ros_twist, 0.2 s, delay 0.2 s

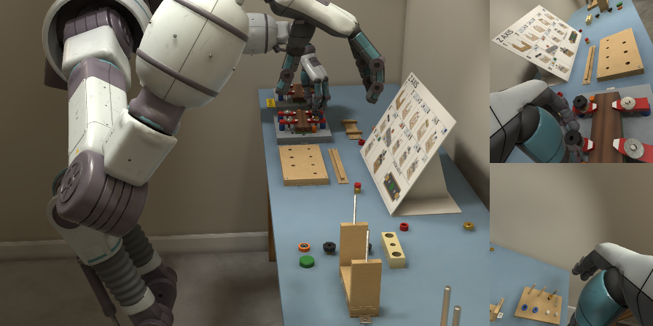R 470 -600 1352, 1 1 -100, 96 -26 1, 119, tips 21 -14 152, 30 130 154, 6 130 155. L 586 587 890, -1 1 -100, -53 85 1, 21, tips 22 -36 153, 34 -79 154, 9 -77 154. Base. Camera 331 -1613 1696, 0 91 -42, 100 -2 -3

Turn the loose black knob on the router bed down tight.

right_twist: {linear: {x: 0.000, y: 0.000, z: 0.000}, angular: {x: 0.00, y: 0.00, z: 0.00}}
right_gripper: {position: 0.119}
right_thumb: {thumb_x: 0.000, thumb_y: 0.000, thumb_z: 0.000}
right_index: {index_x: 0.000, index_y: 0.000, index_z: 0.000}
right_middle: {middle_x: 0.000, middle_y: 0.000, middle_z: 0.000}
left_twist: {linear: {x: 0.002, y: -0.001, z: 0.001}, angular: {x: 0.00, y: 0.00, z: -0.50}}
left_gripper: {position: 0.006}
left_thumb: {thumb_x: 0.000, thumb_y: 0.000, thumb_z: 0.000}
left_index: {index_x: 0.000, index_y: 0.000, index_z: 0.000}
left_middle: {middle_x: 0.000, middle_y: 0.000, middle_z: 0.000}
cmd_vel: {linear: {x: 0.000, y: 0.000}, angular: {z: 0.00}}
